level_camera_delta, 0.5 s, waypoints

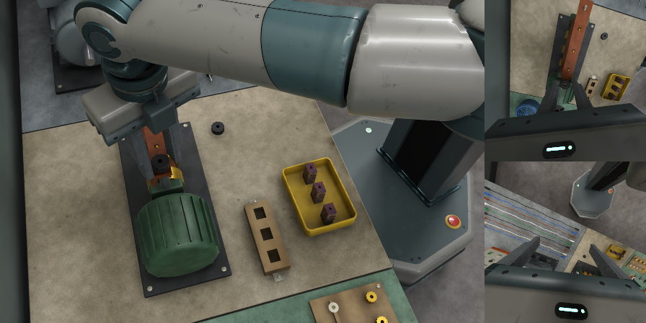R 59 364 835, 0 100 0, 52 0 -85, 128. L -107 571 359, 1 100 0, 79 0 62, 35. Camera 763, 1 85 53, 100 -2 0

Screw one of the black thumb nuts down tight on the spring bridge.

R500500500500500500500 L500499499499360500500
